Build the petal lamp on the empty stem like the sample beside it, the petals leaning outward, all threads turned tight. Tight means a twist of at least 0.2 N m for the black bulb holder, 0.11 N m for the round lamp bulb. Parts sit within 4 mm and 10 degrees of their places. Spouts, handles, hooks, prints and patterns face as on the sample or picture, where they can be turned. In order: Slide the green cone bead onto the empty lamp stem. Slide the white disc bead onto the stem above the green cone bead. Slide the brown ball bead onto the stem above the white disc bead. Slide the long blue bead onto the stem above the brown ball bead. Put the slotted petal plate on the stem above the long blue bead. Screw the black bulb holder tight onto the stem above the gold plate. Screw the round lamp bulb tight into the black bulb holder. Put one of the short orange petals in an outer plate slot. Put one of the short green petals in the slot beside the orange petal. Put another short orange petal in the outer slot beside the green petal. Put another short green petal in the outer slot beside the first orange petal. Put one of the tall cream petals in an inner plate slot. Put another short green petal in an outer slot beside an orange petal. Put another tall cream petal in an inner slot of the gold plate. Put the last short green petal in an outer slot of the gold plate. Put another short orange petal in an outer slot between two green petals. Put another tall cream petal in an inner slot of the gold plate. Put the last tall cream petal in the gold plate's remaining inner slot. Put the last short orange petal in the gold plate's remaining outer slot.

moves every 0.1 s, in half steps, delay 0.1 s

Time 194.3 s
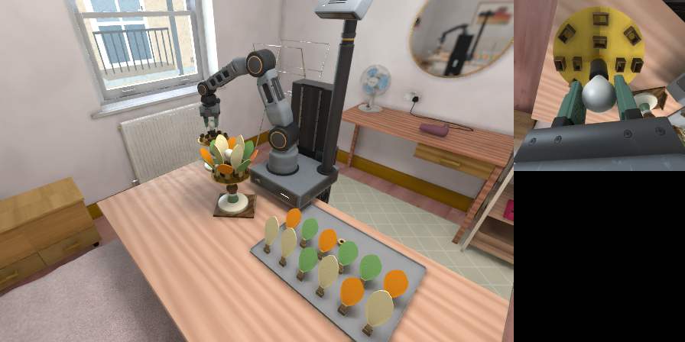C532 R441629567501600501600499496040e507545525

R500500500500488500497
hold
hold
R500500500500510500500
R500500500500518500500
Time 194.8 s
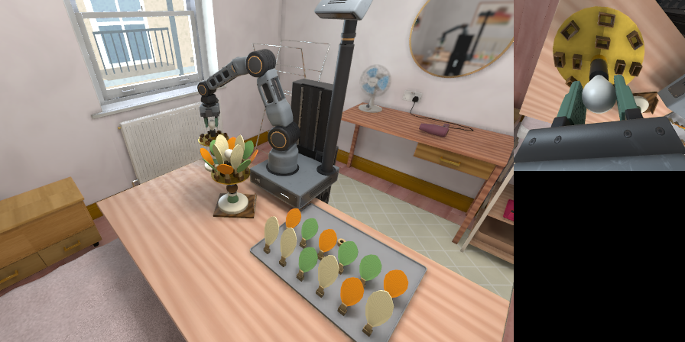C532 R441629567501600501600499498040e507545525

R500500500500514500500
hold
hold
R500500500500510500500
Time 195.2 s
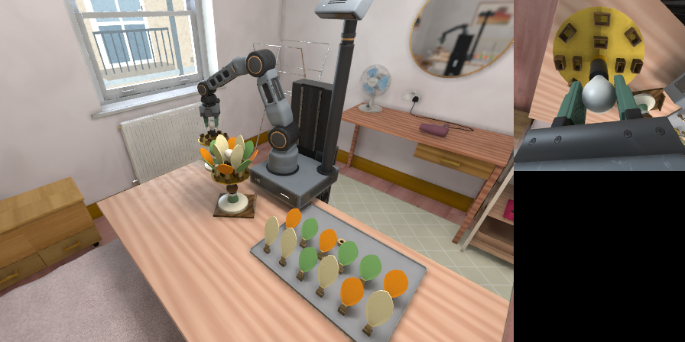C532 R441629567501600501600499492040e507545525

R500500500500516500500
R500500500500512500500
hold
hold
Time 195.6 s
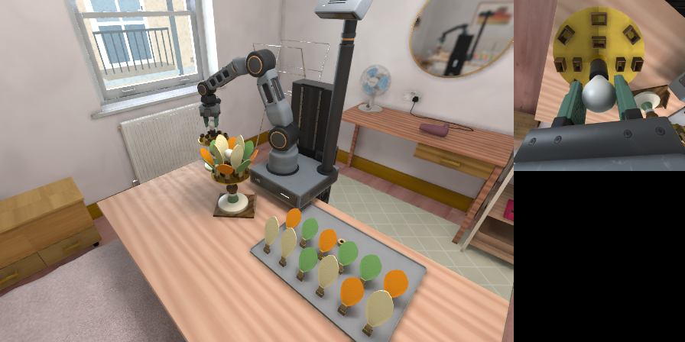C532 R441629567501600501599499486040e507545525

R500500500500504500516
hold
hold
hold
hold
